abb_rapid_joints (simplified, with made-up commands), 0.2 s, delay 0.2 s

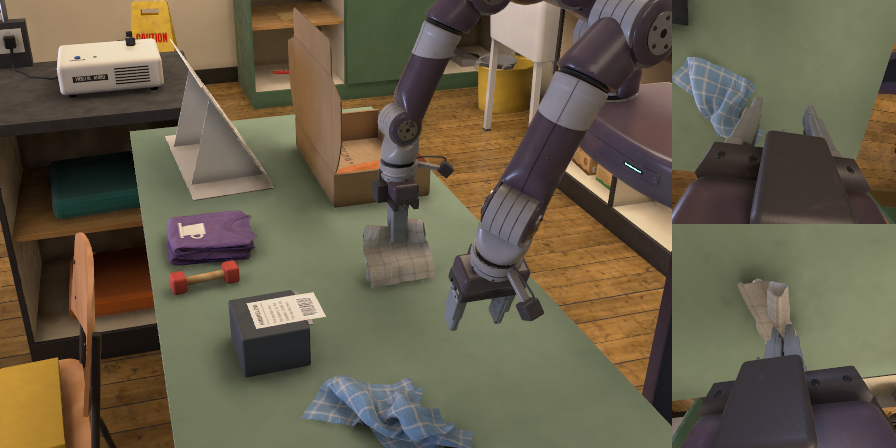R joints -5 45 32 79 0 25 4, 480 -156 76, 0 0 -100, 1 -100 0, 7. L joints 16 46 18 85 33 42 -133, 488 225 141, 0 -37 -93, -100 0 0, 59. Torso joints 812. Base. Camera 924 1137 815, -22 -86 -47, -97 25 -1
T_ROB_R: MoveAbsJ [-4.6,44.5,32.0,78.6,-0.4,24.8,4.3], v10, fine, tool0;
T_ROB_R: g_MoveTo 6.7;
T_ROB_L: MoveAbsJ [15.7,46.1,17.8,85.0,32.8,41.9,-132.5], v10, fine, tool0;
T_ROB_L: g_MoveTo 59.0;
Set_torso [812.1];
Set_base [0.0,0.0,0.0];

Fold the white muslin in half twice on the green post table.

T_ROB_R: MoveAbsJ [-1.6,47.3,32.5,76.9,-0.7,23.2,1.6], v80, fine, tool0;
T_ROB_R: g_MoveTo 5.0;
Set_base [0.1,0.1,0.0];
